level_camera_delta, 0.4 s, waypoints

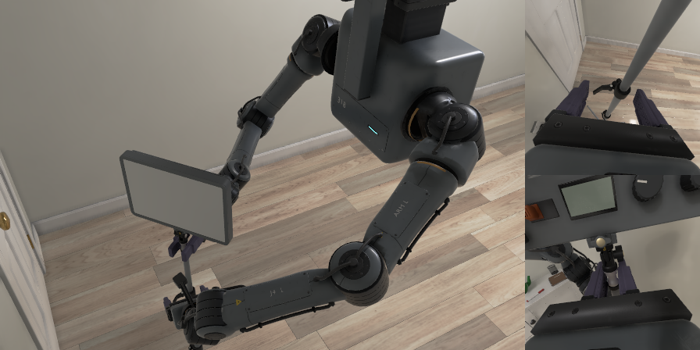R -175 842 738, -40 1 -92, -92 0 40, 22. L -176 1012 739, -32 57 75, 92 0 39, 80. Base. Camera 2038, 1 64 77, 100 -1 0

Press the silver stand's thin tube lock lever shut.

R500490500499500500478 L492511516500500500500 B500500500
